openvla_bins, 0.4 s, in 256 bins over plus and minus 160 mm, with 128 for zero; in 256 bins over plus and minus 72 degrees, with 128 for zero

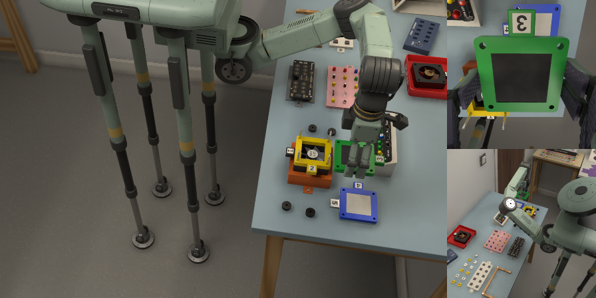R 302 16 1110, 1 65 76, -17 75 -64, 89. Base. Camera 1025, 0 -64 -77

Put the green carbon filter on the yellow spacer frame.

81 92 168 128 128 128 173 128 128 128
